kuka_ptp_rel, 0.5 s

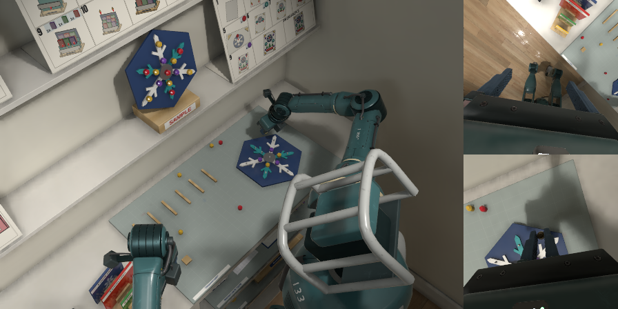R joints 55 98 -84 83 89 -40 24, 344 -683 66, 32 -22 -92, -57 -82 0, 15. L joints 112 32 -77 99 -67 110 -107, 401 115 388, 0 0 -100, 0 -100 0, 110. Torso joints 366. Base. Camera 139 481 1354, 18 -61 -77, -96 -27 -1

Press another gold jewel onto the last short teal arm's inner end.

R: PTP_REL {A1 0.50, A2 3.53, A3 -2.14, A4 14.41, A5 -10.28, A6 1.40, A7 9.56}
R: GRIP(0.5)
L: PTP_REL {A1 0.05, A2 -0.01, A3 0.02, A4 -0.02, A5 0.04, A6 0.04, A7 0.01}
